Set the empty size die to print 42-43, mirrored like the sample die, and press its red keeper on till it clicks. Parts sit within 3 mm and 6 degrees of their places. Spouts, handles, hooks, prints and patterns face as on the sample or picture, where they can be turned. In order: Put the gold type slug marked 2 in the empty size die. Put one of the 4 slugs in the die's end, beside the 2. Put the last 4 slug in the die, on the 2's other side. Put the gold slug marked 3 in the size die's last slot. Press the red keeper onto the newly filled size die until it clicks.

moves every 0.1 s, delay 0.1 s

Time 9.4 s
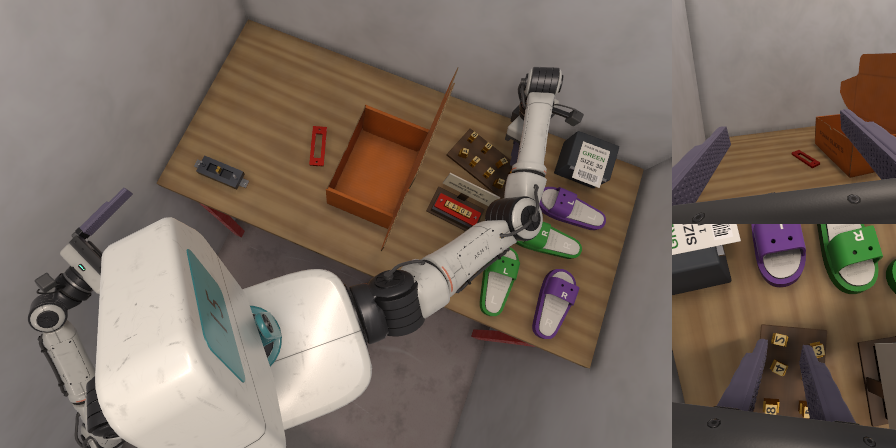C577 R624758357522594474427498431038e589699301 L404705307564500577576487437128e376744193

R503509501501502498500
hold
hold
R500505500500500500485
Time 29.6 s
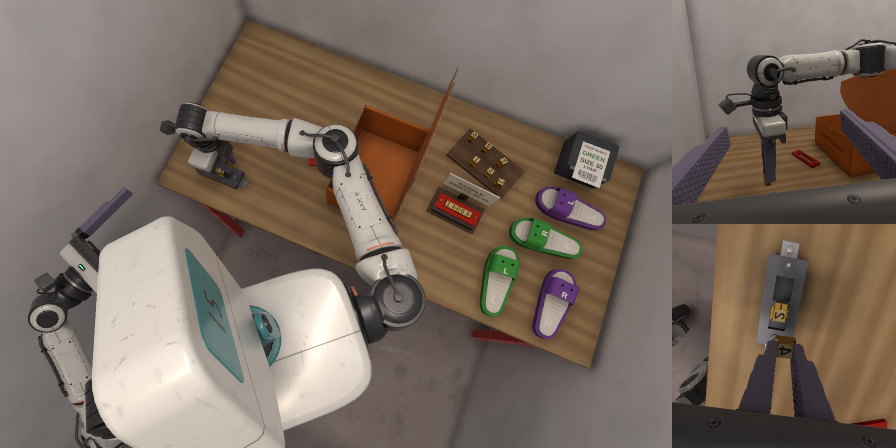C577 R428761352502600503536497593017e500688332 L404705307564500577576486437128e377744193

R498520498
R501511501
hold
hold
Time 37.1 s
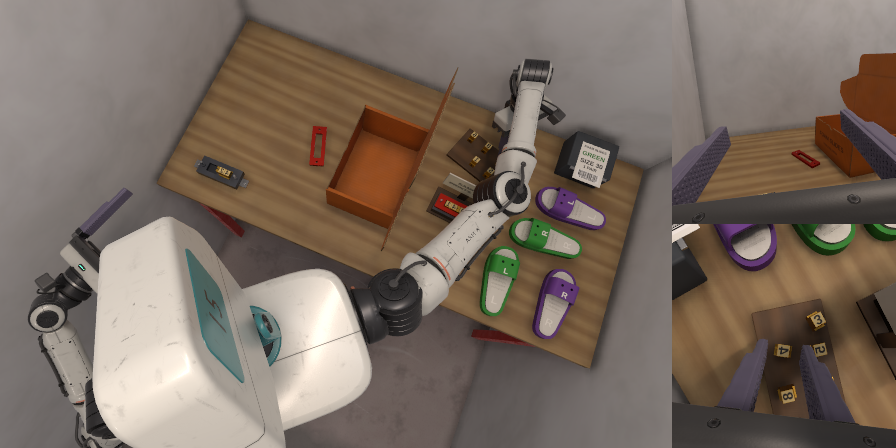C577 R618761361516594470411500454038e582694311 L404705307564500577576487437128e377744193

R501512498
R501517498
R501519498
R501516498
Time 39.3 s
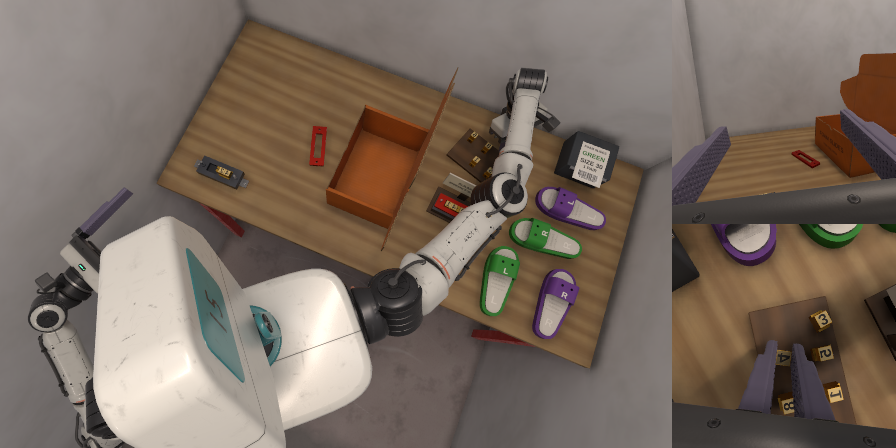C577 R619767361516594470412500453017e581696311 L404705307564500577576487437128e377744193

R498460521506481500500
R496454529509471500500
R491450532509465499500
R485448532508462499500
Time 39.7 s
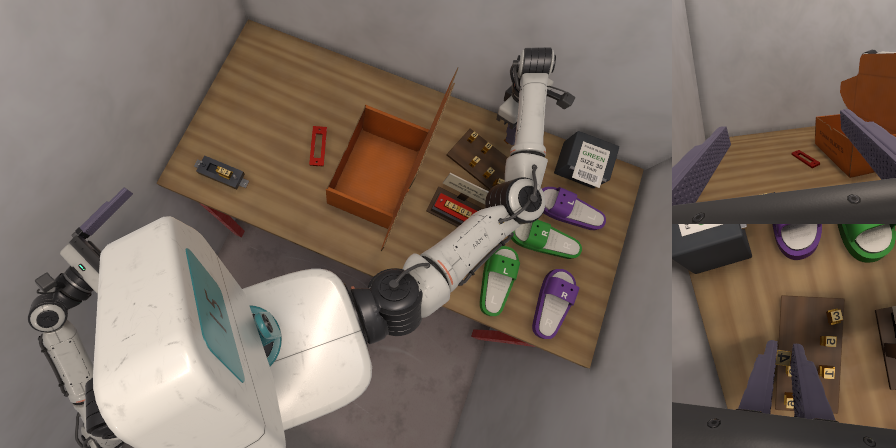C577 R617748371524596487432507427017e586690307 L404705307564500577576487437128e377744193

R476447529505462501500
R468447524503464502500
R460448519502467504500
R455450514500470506500
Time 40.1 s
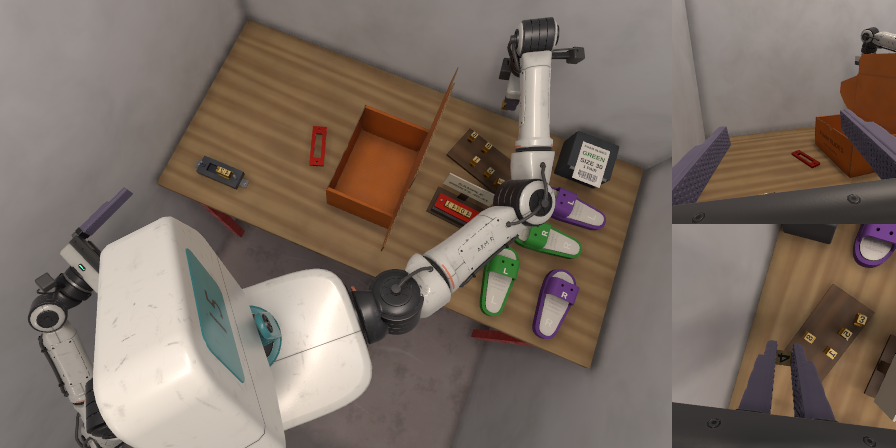C577 R606725383524597508481513403017e588685306 L404705307564500577576487437128e377744193

R452453509499473507500
R449457507500475507500e487484515 Le500500501
R446459505501476508500e491475508
R443460503502476508500e493471505
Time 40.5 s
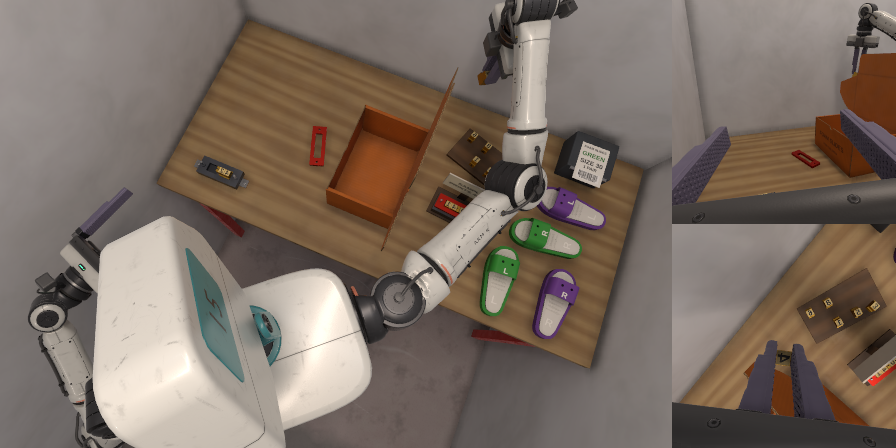C577 R584704387509598515521513403017e583679312 L404705307564500577576487437128e377744193

R440462502504476508500e492475506
R439465503505476506500e489482507
R437468503507475504500e489485507
R436472504510475501500e491486505
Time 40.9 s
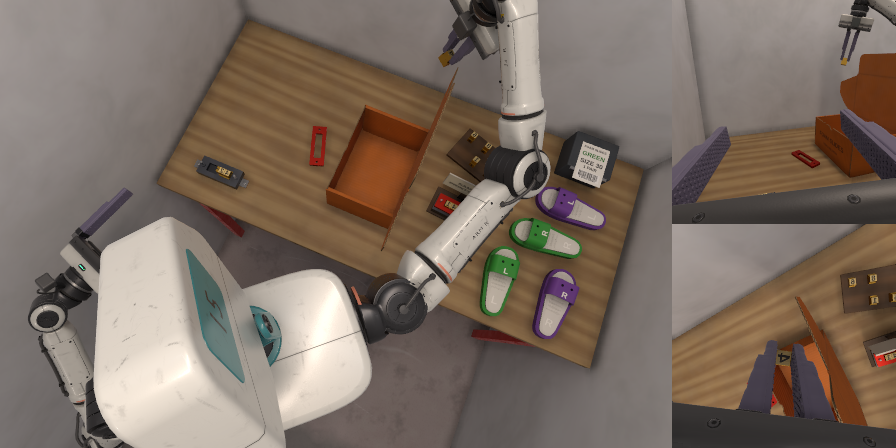C577 R557688388493597522553522418017e579668315 L404705307564500577576486437128e377744193

R435476504513475498500e492488504
R434481505515474494500e489491507
R434486506517474490500
R433491506518475487500
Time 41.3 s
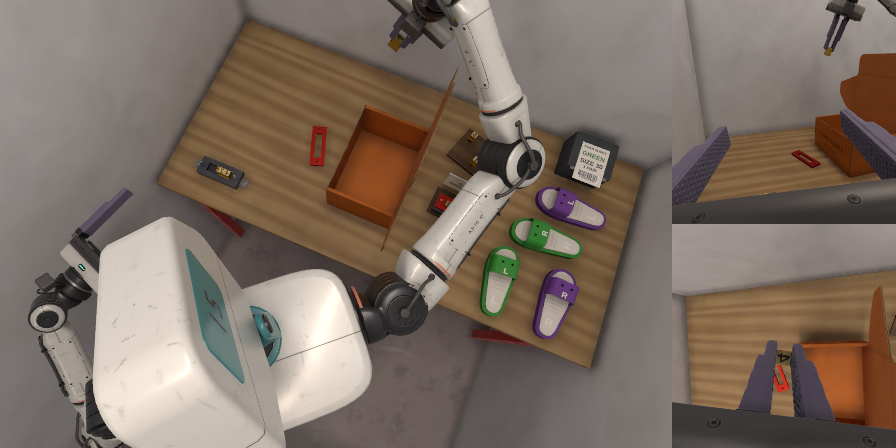C577 R528678390488592537582530451017e574663318 L404705307564500577576487437128e377744193

R433497504517475484500
R434502502515475481500
R435508500513476480500
R436514497510477480500
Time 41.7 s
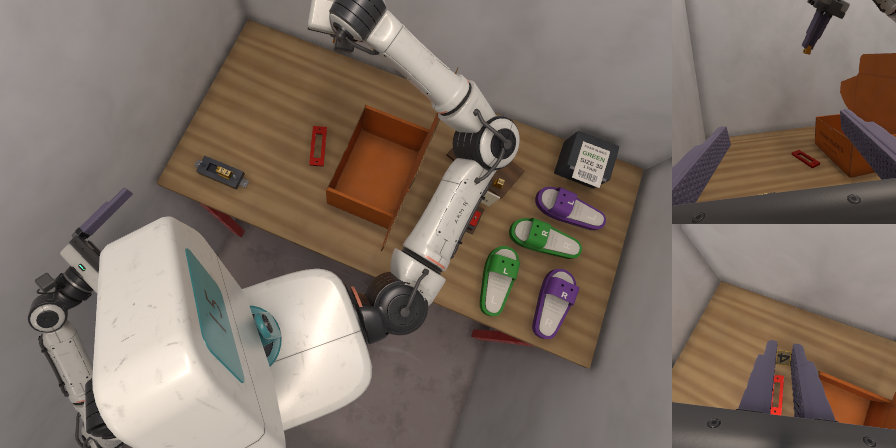C577 R499678391494583555599513492017e563661325 L404705307564500577576487437128e377744193

R438520492504478480500e456492515
R440526487498478481500e455493512
R444533482493479485500
R447539478489480488500
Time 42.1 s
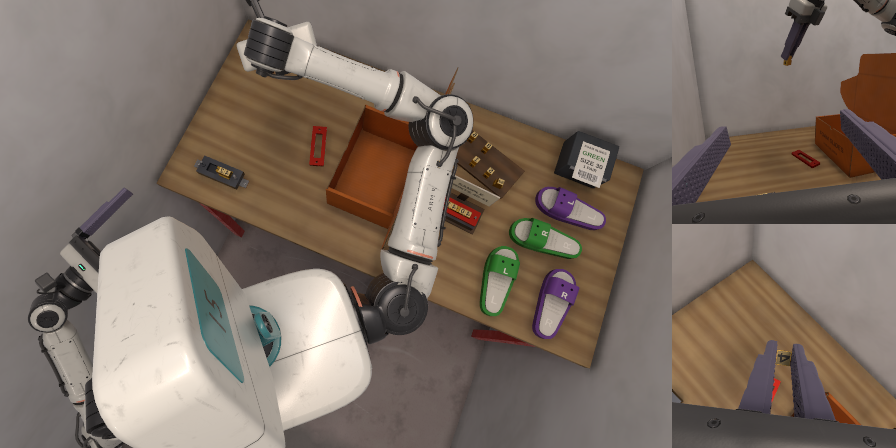C577 R471688387499583556595483527017e544657331 L404705307564500577576486437128e377744193

R451543476486480492500
R453546475485480495500
R455549475486481498500
R457550475487482500500
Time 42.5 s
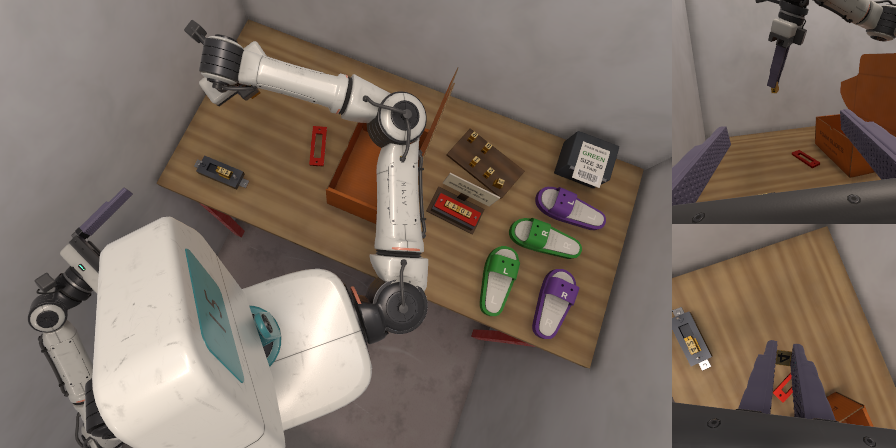C577 R450708376495593537580481557017e526662335 L404705307564500577576487437128e377744193

R459551476489482502500
R460552477492483504500
R460553479495484505500
R461554482497484506500
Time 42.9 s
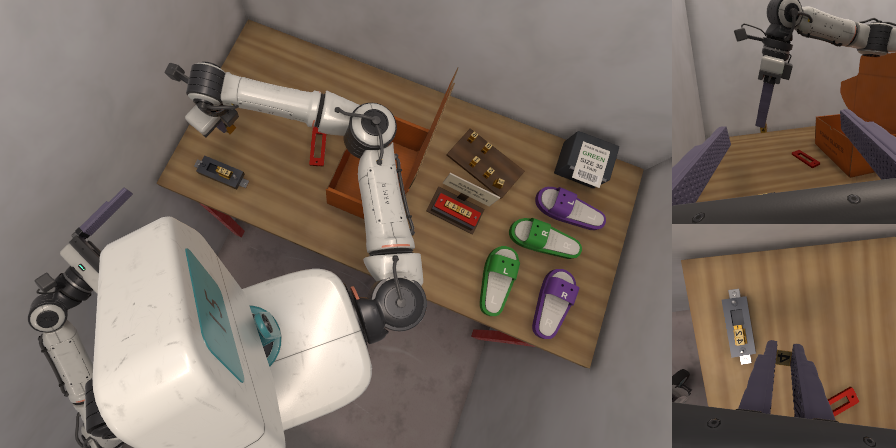C577 R431731366485597520562494578017e515674336 L404705307564500577576487437128e377744193

R463555483499485507500
R466554485500486507500
R473547489501489506500
R481540493502493505500
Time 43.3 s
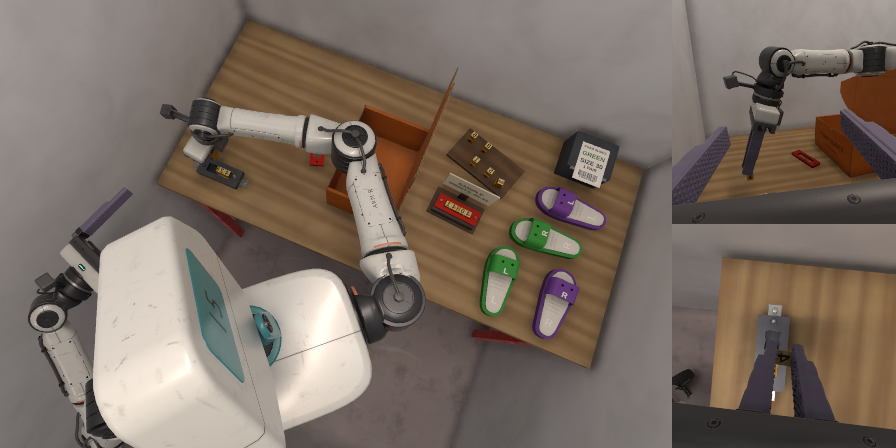C577 R416755358472595513543500590017e509689334 L404705307564500577576487437128e377744193

R490530496
R497522499501499501500
R500512501
hold
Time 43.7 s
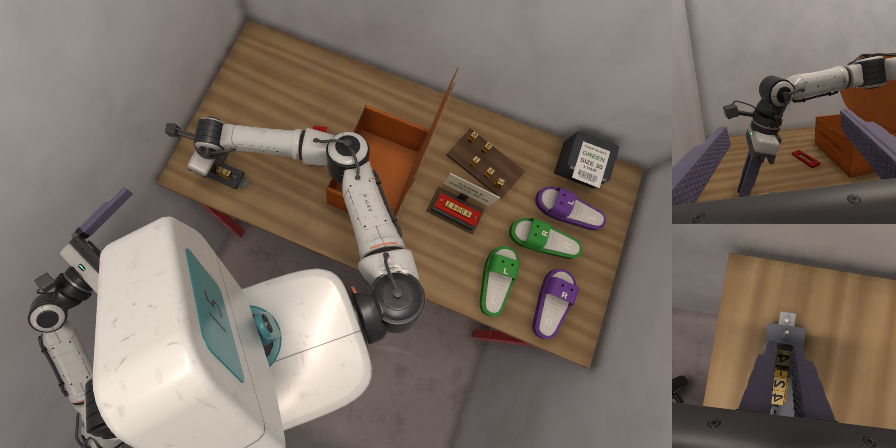C577 R412768357468594513538500592017e506697332 L404705307564500577576487437128e377744193

hold
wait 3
R501500500
R503501499
R504502498
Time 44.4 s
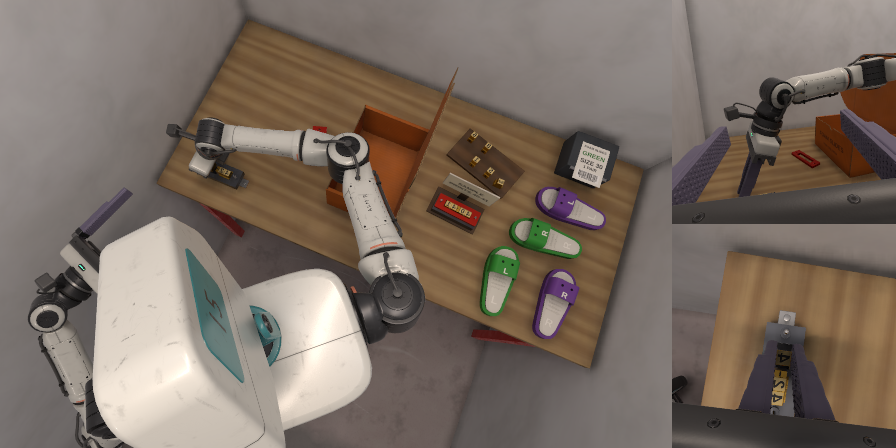C577 R412768357468594513539500592017e506697332 L404705307564500577576487437128e377744193

R503503498
R501503499
R500504500
R500505500
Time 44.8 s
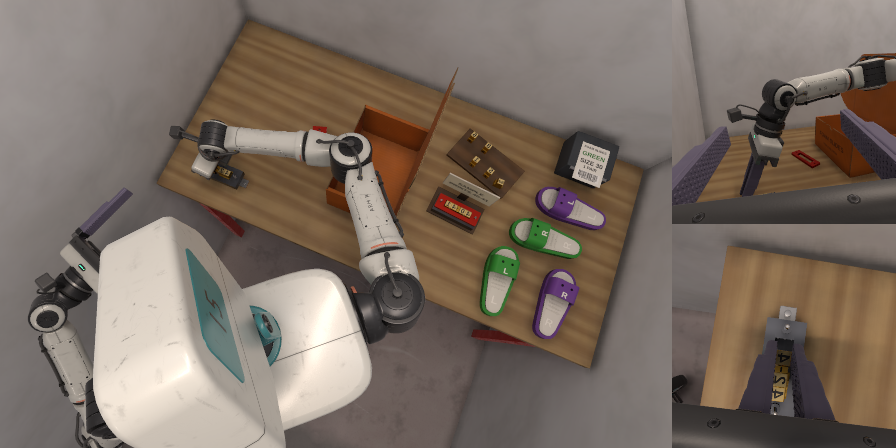C577 R413769356468594513539500592017e508698332 L404705307564500577576487437128e377744193

R501505499
R501505499
R501505500
R501505500
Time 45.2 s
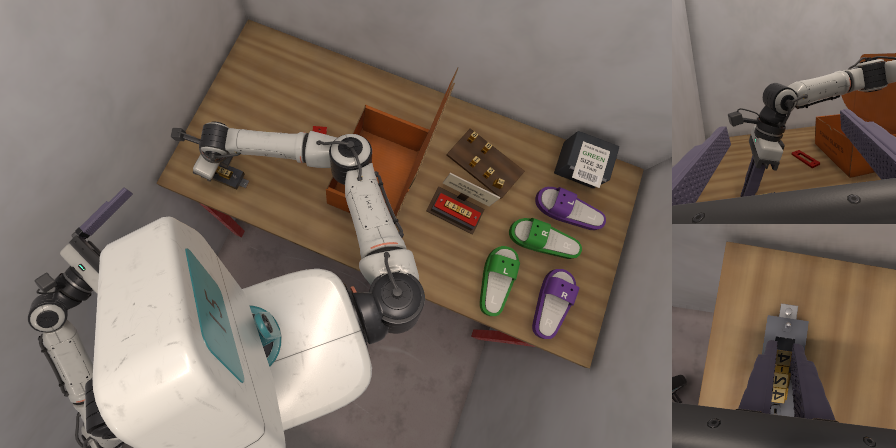C577 R413771356468594513539500592017e508699332 L404705307564500577576487437128e377744193

R501503500
hold
hold
R500501500500500500510
R500501500500500500507
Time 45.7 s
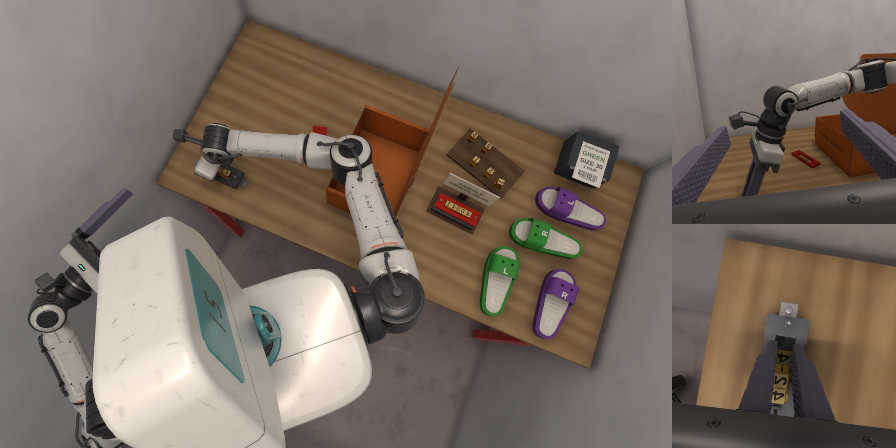C577 R414773356468594513539500592017e508700332 L404705307564500577576487437128e377744193

hold
hold
R500497500
R502489499
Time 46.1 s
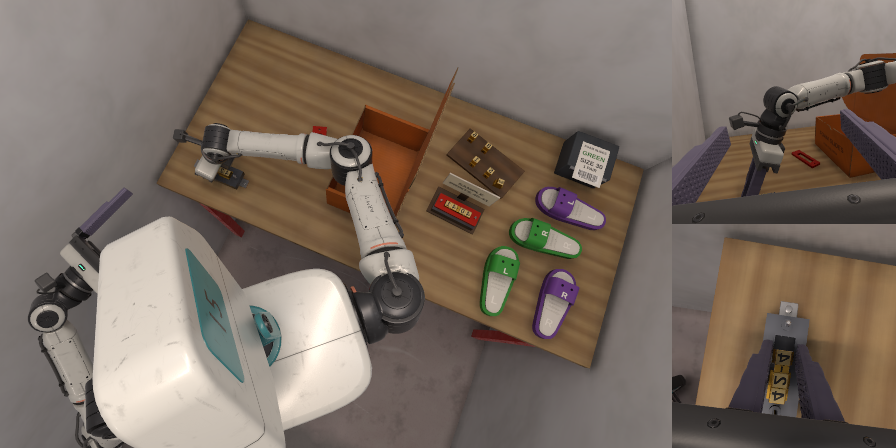C577 R414773356468594513539500592025e508700332 L404705307564500577576487437128e377744193

R505480497
R510470493502501497500
R517461487505502495500
R522454481506502493500
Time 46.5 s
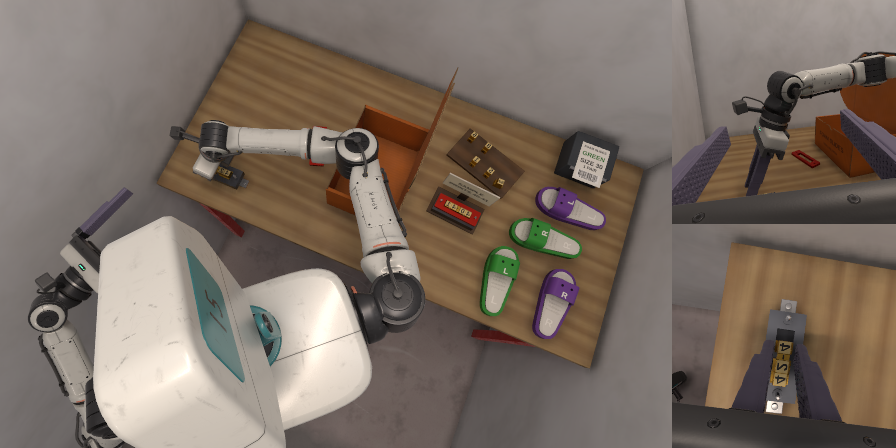C577 R417762354471594516539497592024e511696334 L404705307564500577576487437128e377744193

R527452478506503492500
R529452477506503492500
R530452476506503492500
R531452475505503493500
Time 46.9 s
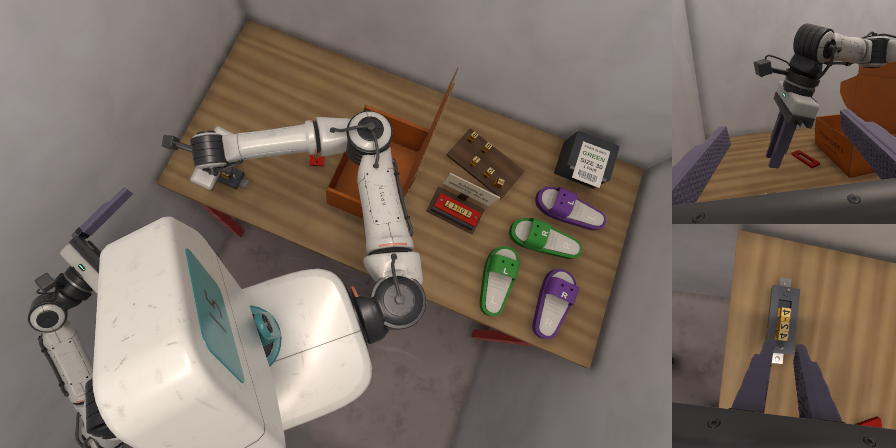C577 R429741344481595527542483589024e515683336 L404705307564500577576487437128e377744193

R532454474503503494503
R533455474502503495500
R535455475e518461495
R536457474499502499500e526459493
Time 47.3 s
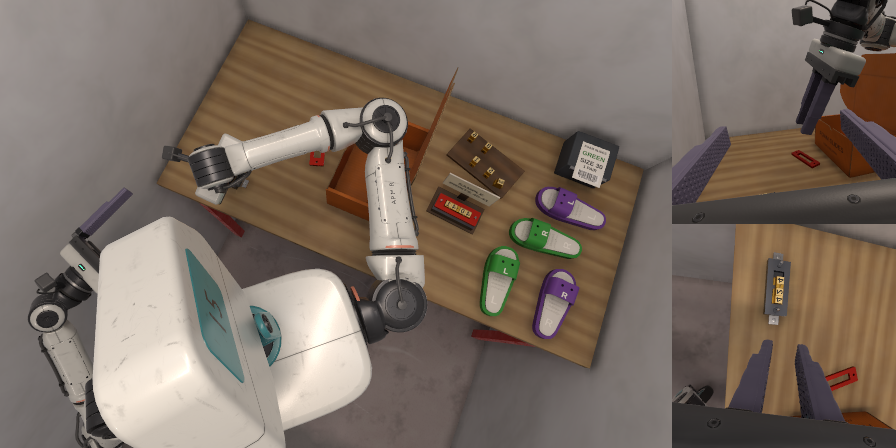C577 R443721333489594533544475586027e519670336 L404705307564500577576486437128e377744193

R538459474497502502500e535461489
R539461474494502504500e545472489
R541463473491503507500e550486488
R544467474489503509500
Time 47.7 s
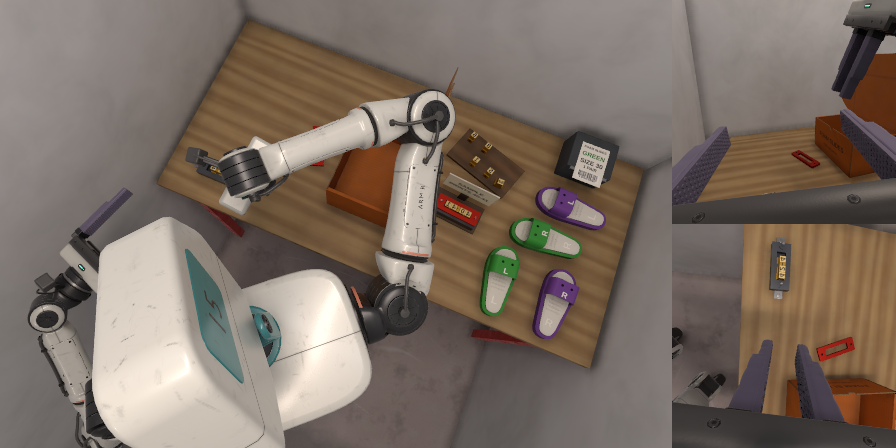C577 R460703322485595528548482586027e535654332 L404705307564500577576487436128e377744193

R546471475487504511500
R549475476485505513500
R552480478485507513500
R555487480485510512500
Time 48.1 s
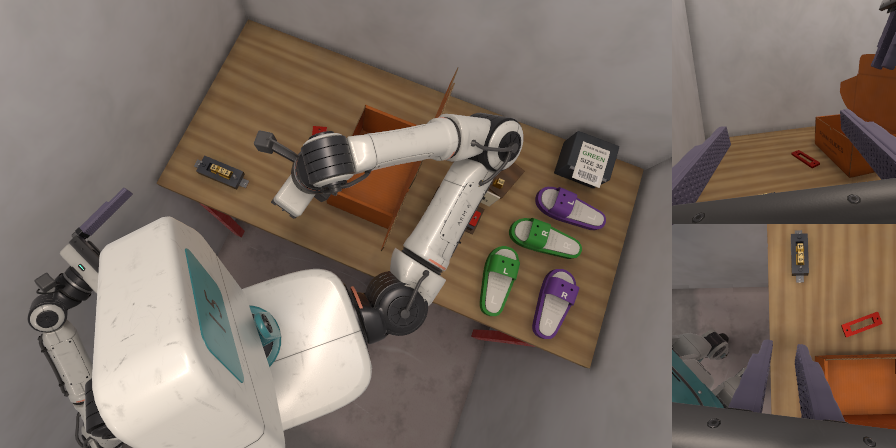C577 R480690311468594512555507583027e563657324 L404705307564500577576486436128e377744193

R556493483485512511500
R557500487486515509500
R559506491487517506500
R559512494489519503500
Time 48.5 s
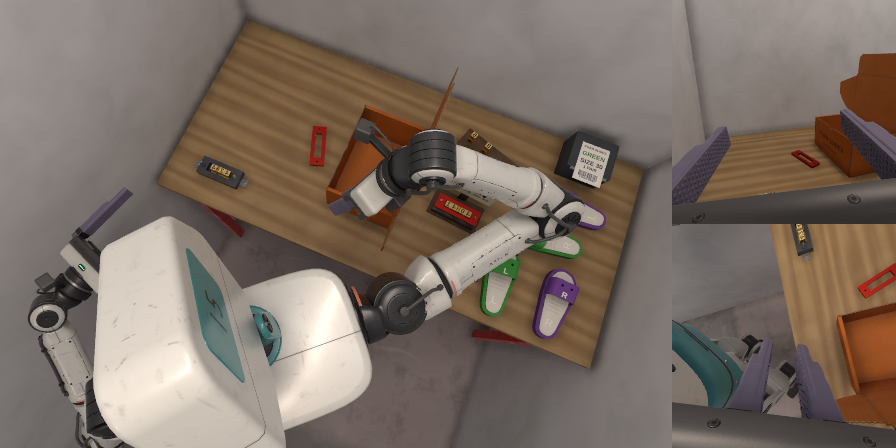C577 R505689305455589502567533567027e593672298 L404705307564500577576487436128e377744193

R559516498490521500500
R558520503490522498500e511520435
R558523507491522497500
R557526511491521495500e500505452
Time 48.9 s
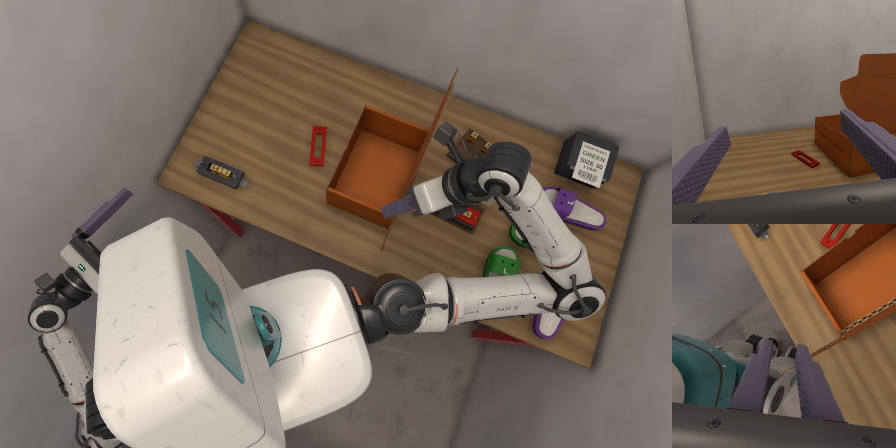C577 R531696305454589503583541537027e603682265 L404705307564500577576486437128e377744193

R556528515491521493500e498485457
R555529520490520491500e496465467
R554528523490519490500e497466486
R552529527490517489500
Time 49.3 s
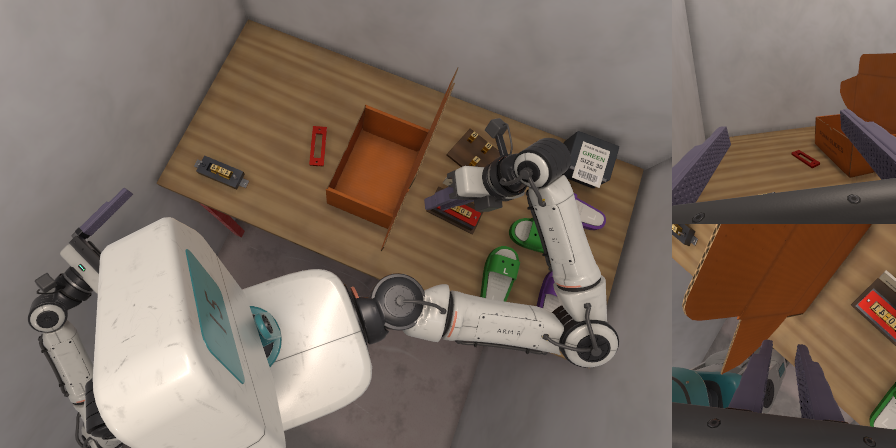C577 R555708312464593502593536504027e602677246 L404705307564500577576487437128e377744193

R550530529490515489500
R549531530490514489500
R547532531491513489500
R546534530491511490500
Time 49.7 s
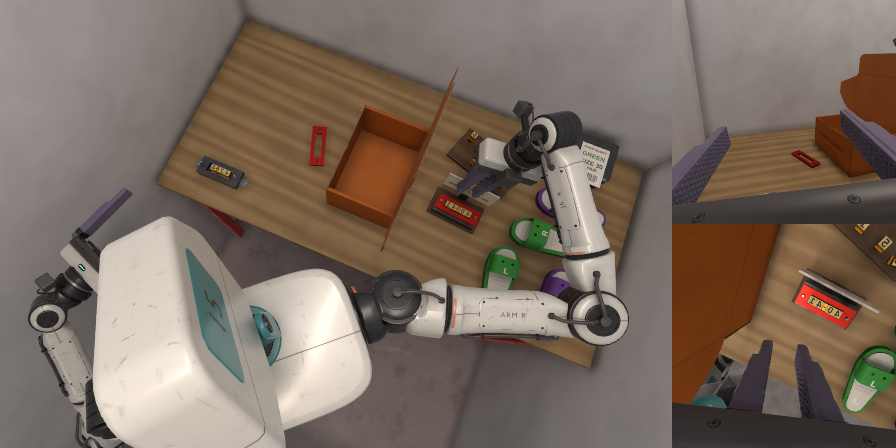C577 R576721324478597493596520478027e603670254 L404705307564500577576487437128e377744193

R545535529491509491500
R544537527491508493500
R543539525492507495500
R543541523492506497500
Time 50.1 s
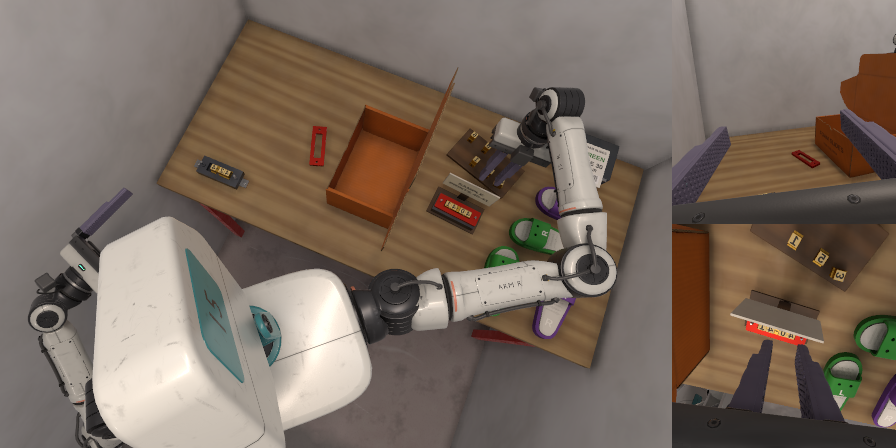C577 R595737336486597481593506464027e602672272 L404705307564500577576487437128e377744193

R540541520493505498500
R535540517494504499500
R529537513495503500500
R519531508
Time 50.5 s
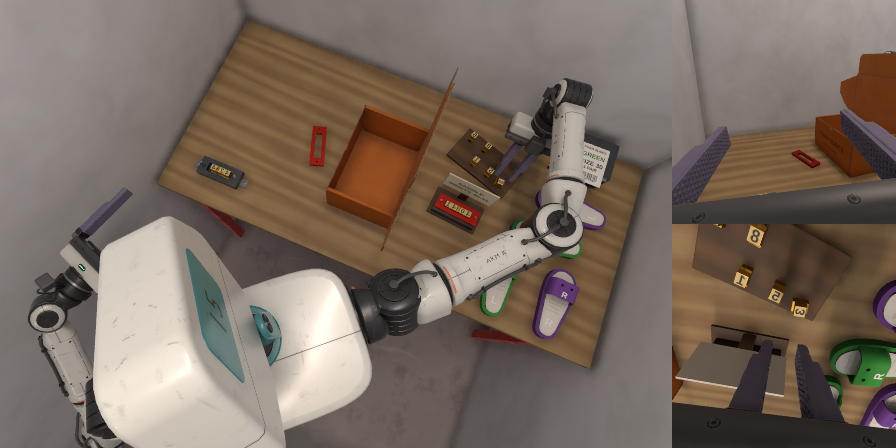C577 R611754344485594471590501457027e597681291 L404705307564500577576487437128e377744193

R510523504499500499500
R505512501
R502504501
hold
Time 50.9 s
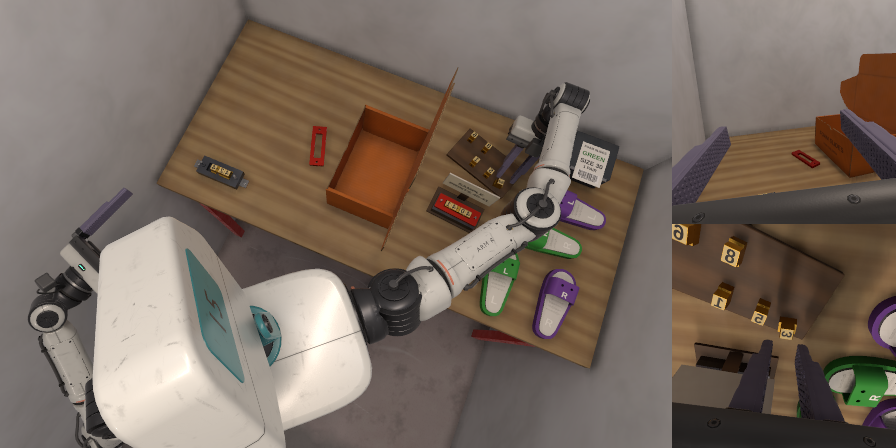C577 R614762346485594469590500456027e592687300 L404705307564500577576487437128e377744193

hold
R500506499500501500496
R499512498
R499517497
R498518497
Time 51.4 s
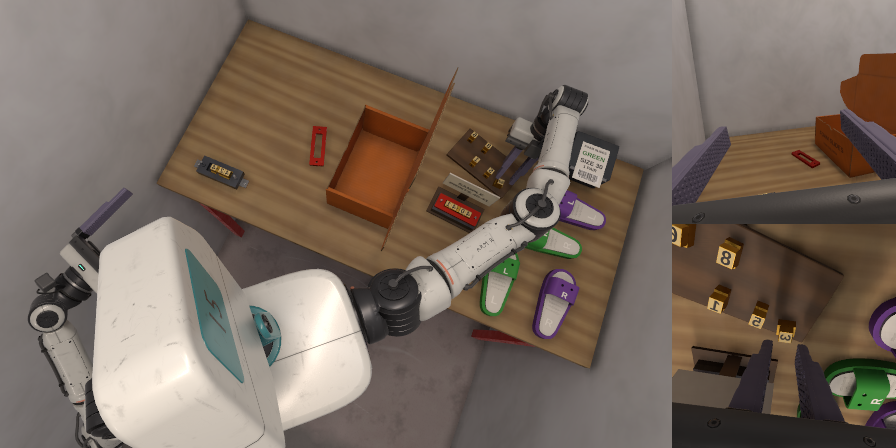C577 R615764345485594469590500456027e592688300 L404705307564500577576487437128e377744193

R498516497
R499512498
R500508499
R500504500
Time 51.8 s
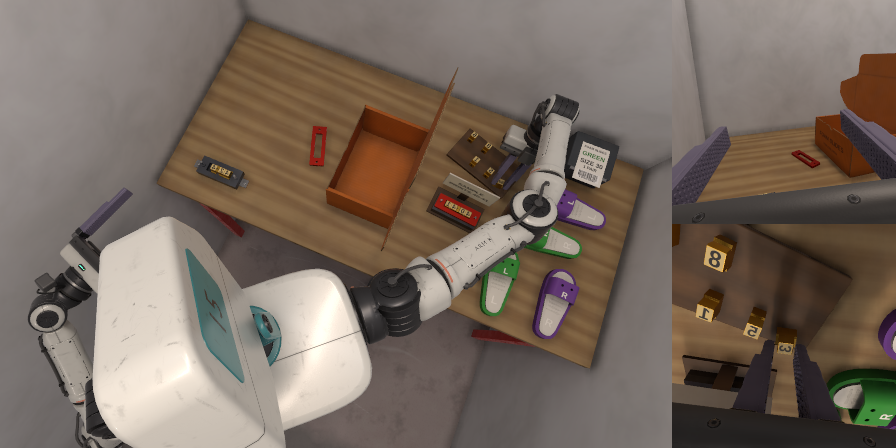C577 R614771344485594469590500456023e591690300 L404705307564500577576487437128e377744193

hold
hold
R500500500500500500477
hold
hold
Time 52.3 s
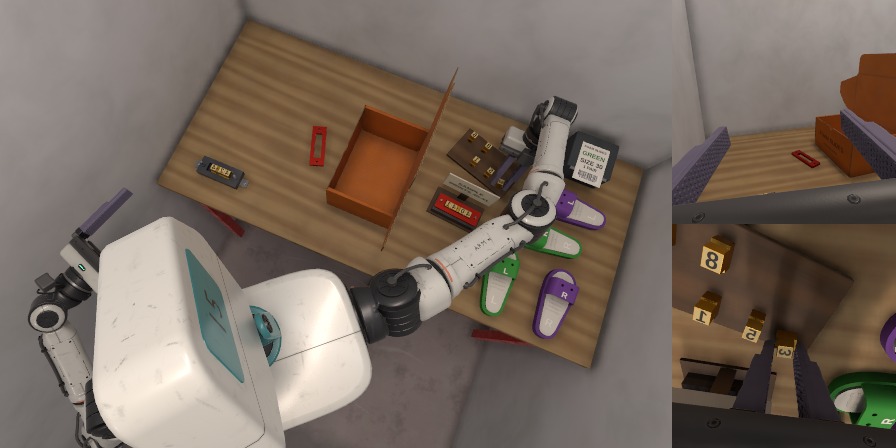C577 R614772344485594469590500456023e591690300 L404705307564500577576487437128e377744193

hold
hold
hold
R501491501
R501481502
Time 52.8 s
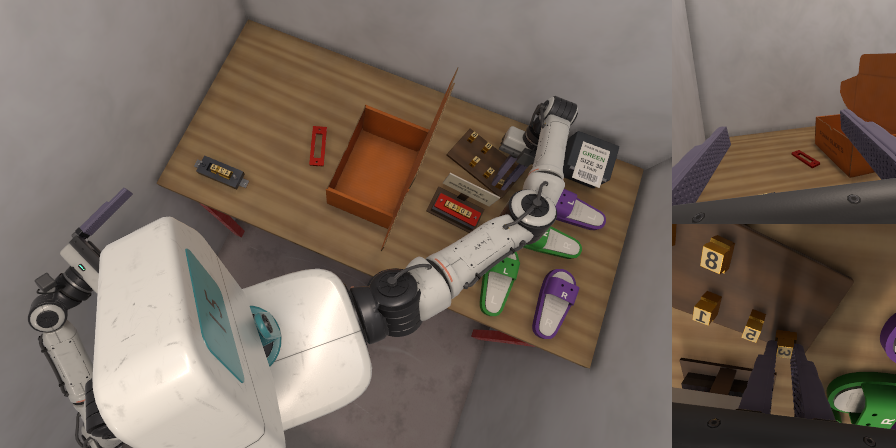C577 R614772344485594469590500456017e591690300 L404705307564500577576487437128e377744193

R499474502501500500500
R495470500502498502500
R485462494506495505500
R474455488509491508500
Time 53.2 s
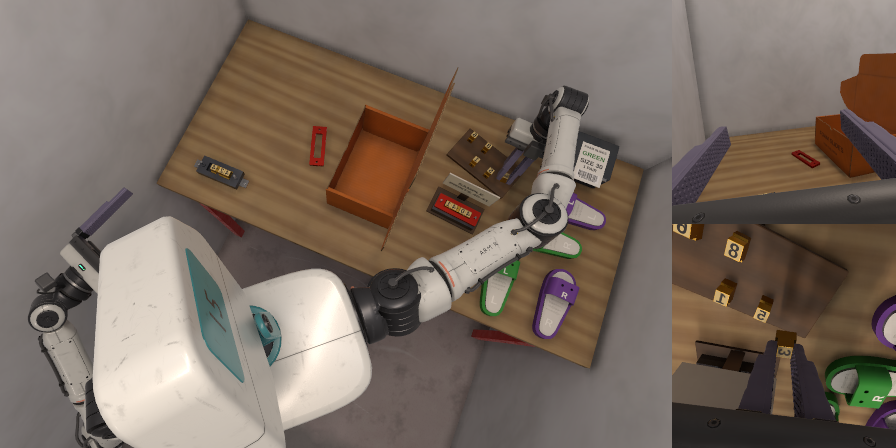C577 R612760344484594472591503458017e594686297 L404705307564500577576487437128e377744193

R463448481511487510500
R455444476513483513500
R449443472515478515500e508474443
R446443469517474516500e504485445
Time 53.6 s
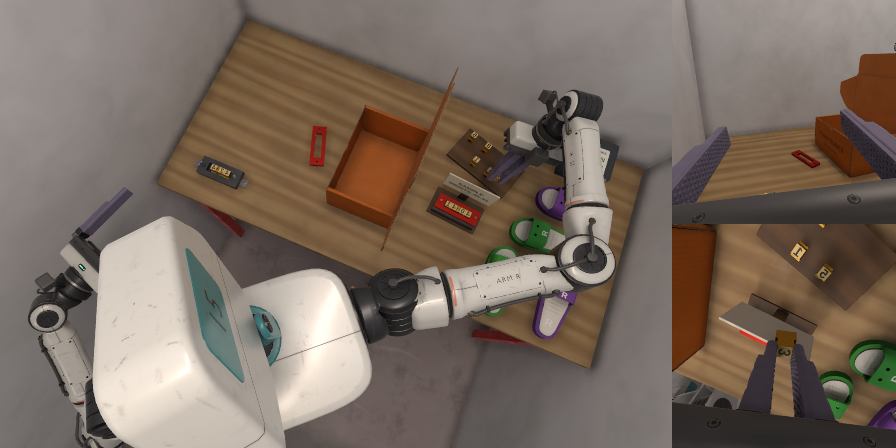C577 R596737336475596485596523482017e602671275 L404705307564500577576487437128e377744193

R444446466518470516500e501495449
R442449464520465517500
R442454465521462517500
R444459466522460515500
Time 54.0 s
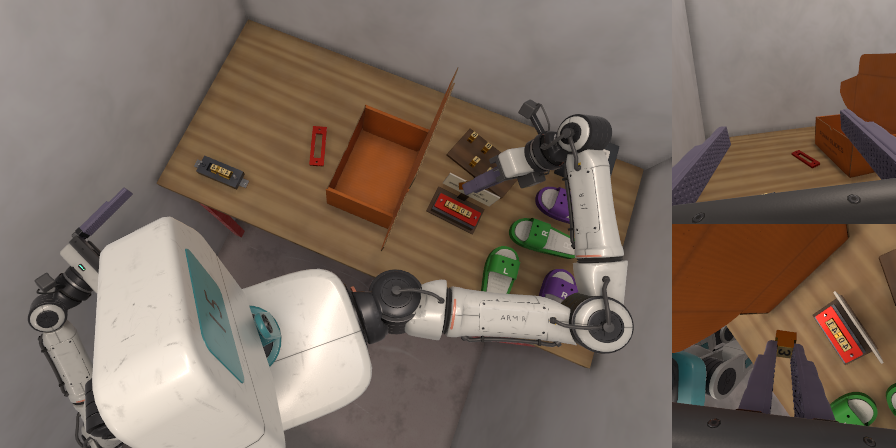C577 R571714321458591496584541536017e602667251 L404705307564500577576487437128e377744193

R447464469523460514500
R449469473524460513500e501524494
R450473478527460511500e502525504
R451476483528461509500e502524511
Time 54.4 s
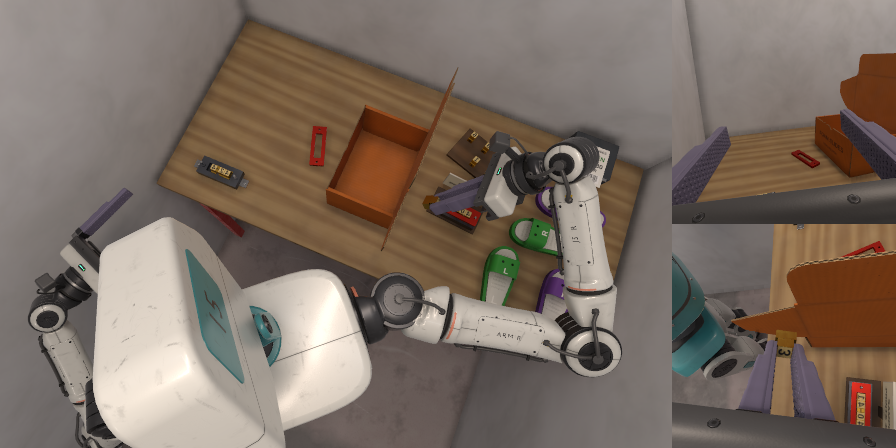C577 R548699308443582498538529588017e602675243 L404705307564500577576486437128e377744193

R452477489529462506500
R452478495531463504500
R452481502532463501500
R452482508533464498500
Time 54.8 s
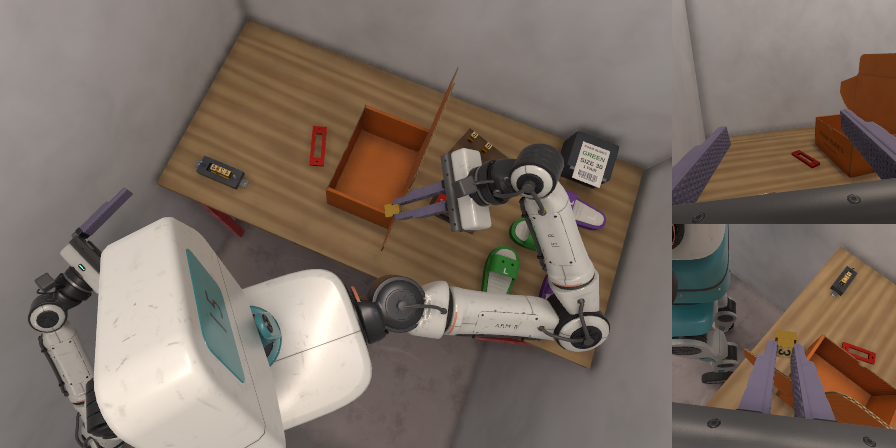C577 R527690303439579501483486597017e603682252 L404705307564500577576487437128e377744193

R452484514533465495500
R451486518532466492500
R451490521530467489500
R451494523529468487500e459472579
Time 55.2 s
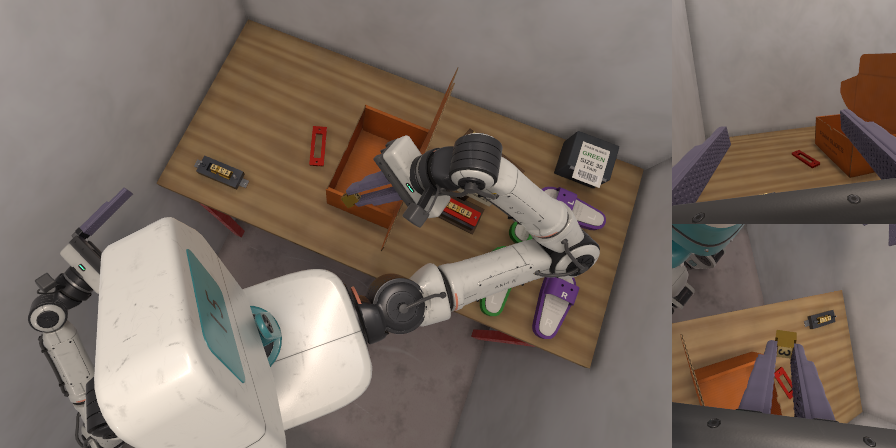C577 R506684310446584510435451558017e600677282 L404705307564500577576487437128e377744193

R448499524528469484500e448466571
R446504525526469481500e435464564
R441513525523469478500e427462552
R436522526521469475500e418465542
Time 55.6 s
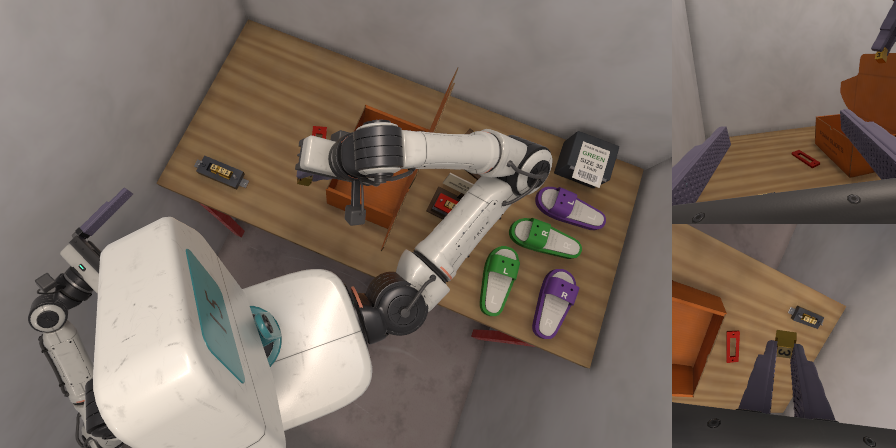C577 R483685320462590522408461499017e577663316 L404705307564500577576486437128e377744193

R435532525517471476500e414479534
R436541524512473478500e418495525
R440548525508475482500
R444554525504477487500
